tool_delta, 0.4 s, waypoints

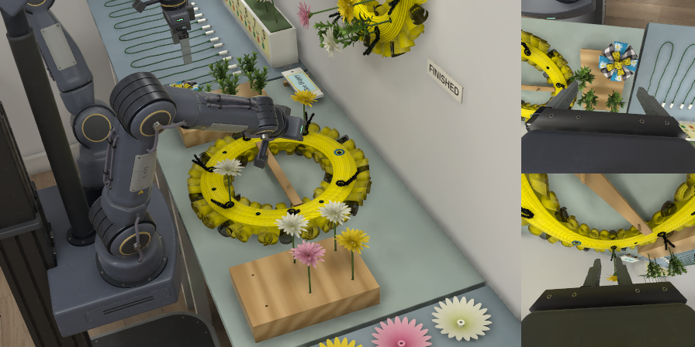R -29 996 1442, 26 68 68, -93 -2 37, 26. L -294 902 1722, 0 100 0, -32 0 95, 110. Base. Camera 1136, -6 61 79, 99 10 0

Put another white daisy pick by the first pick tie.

R589480374532501529500 L500500500500500500500 B500500500
